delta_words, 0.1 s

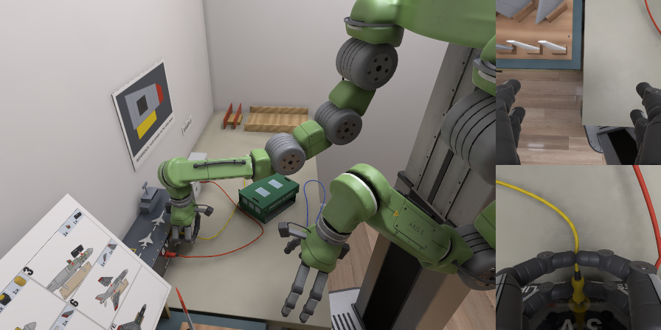R -203 701 625, 0 100 0, -15 0 -99, 0, tips 18 -9 131, 18 5 132, -18 11 129, -18 -12 130. L 86 545 364, -35 94 0, 14 5 99, 126, tips 18 74 147, 18 -74 147, -18 -74 147, -18 74 147. Base. Camera 732, -1 57 82, 100 3 0

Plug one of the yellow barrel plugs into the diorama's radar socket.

R left 9 up 2 away 1 tipaway 0t500517486i500473477m500477483r500524483 L right 1 tipaway 0 B500500500
